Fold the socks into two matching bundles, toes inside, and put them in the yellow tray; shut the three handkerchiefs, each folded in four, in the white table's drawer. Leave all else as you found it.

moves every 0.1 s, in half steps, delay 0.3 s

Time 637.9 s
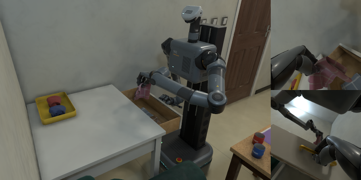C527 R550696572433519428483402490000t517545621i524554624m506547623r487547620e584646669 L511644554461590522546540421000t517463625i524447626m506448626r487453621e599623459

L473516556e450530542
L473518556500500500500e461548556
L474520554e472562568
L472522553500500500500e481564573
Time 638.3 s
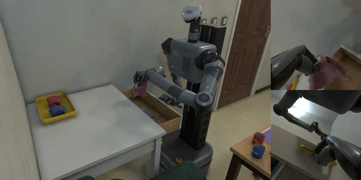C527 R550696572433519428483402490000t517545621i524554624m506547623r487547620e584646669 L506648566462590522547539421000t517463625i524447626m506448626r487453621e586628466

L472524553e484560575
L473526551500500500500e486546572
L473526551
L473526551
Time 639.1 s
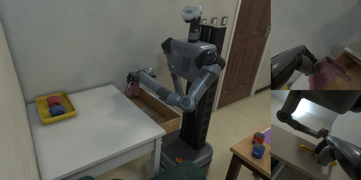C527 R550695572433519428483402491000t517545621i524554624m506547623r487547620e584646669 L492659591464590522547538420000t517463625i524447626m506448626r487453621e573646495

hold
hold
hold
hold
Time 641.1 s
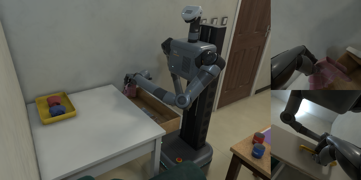C527 R550695572433519428483402491000t517544621i524554624m506547623r487547620e584646669 L487666599463589525546541421000t517463625i524447626m506448626r487453621e571648502

L504530493503500502500
L507530488502500504500
L508528486
L508526484
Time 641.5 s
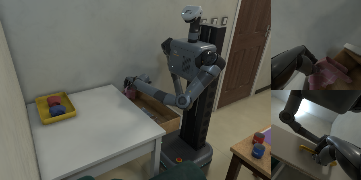C527 R550695572433519428483402491000t517545621i524554624m506547623r487547620e584646669 L487674600461588527545544423000t517463625i524447626m506448626r487453621e574650502

L509524482501500498500
L510524480499500497500
L513520480498500496500
L514518478
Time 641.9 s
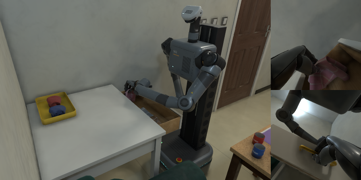C527 R550695572433519428483402491000t517544621i524554624m506547623r487547620e584646669 L488679597460587528545545423000t517463625i524447626m506448626r487453621e576651501

L512518477497500498500e508496479
L512518477497502498500e505496480
L512516477498502496500e511498483
L512518477496500495500e511498486
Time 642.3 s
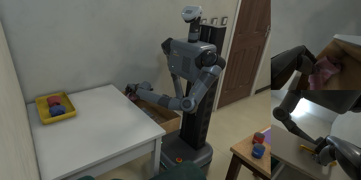C527 R550695572433519428483402491000t517545621i524554624m506547623r487547620e584646669 L491685592462588527546544423000t517463625i524447626m506448626r487453621e580651496

L511518479493500496500
L513518480493500496500
L513518480493500493500
L511518479491500492500
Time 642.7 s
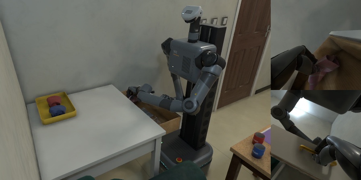C527 R550695572433519428483402490000t517544621i524554624m506547623r487547620e584646669 L494689587465590525546540421000t517463625i524447626m506448626r487453621e582651493

L511518479491502492500
L511518479491502492500
L510518480488500493500
L511518483488500493500
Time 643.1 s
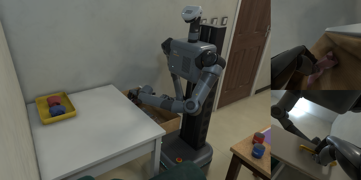C527 R550695572433519428483402491000t517544621i524554624m506547623r487547620e584646669 L496693582469593519548533419000t517463625i524447626m506448626r487453621e583650491

L509516482489500491500
L508514484491500492500
L506508490493500496500
L503504495497500498500
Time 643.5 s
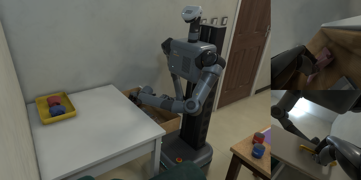C527 R550695572433519428483402491000t517544621i524554624m506547623r487547620e584646669 L498697578474596513549524416000t517463625i524447626m506448626r487453621e583649490

Rt505526486r500500501
hold
L502498501
Rr500498499 L503498499i499515494
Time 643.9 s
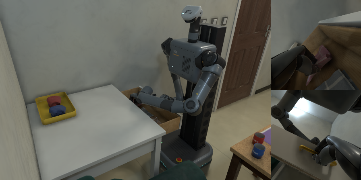C527 R550695572433518428483402491000t517544621i524554624m506547623r487547620e584646669 L500699575478597508550518415000t517463625i524447626m506448626r487453621e582649489

L503498495t502486494i499507497m500501497r499494501
L504498493t501502498i501493500m500489500r499489501
L505498491t500513499i501485500m500486500r498480500
L505496491t500516500i502482499m500483500r499485500
L505496491r499491499
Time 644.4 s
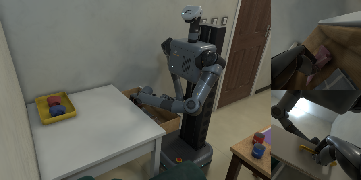C527 R550695572433518428483402491000t517545621i524554624m506547623r487547620e584646669 L500699574478597508550518415000t517463624i524446626m506446625r487448621e583649488

L508496491t500506500i501494499m500494499r499493500
L507496488t500501500
L507496488e504494486
L507496488r500499500
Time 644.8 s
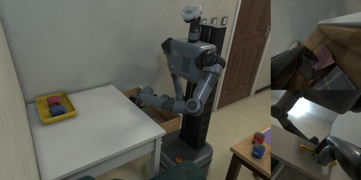C527 R550695572433518428483402491000t517545621i524554624m506547623r487547620e584646669 L501699573478597508550518415031t517477624i526430625m506430625r486433621e584648487

L508494486
L508494486
L508494486
L506488490
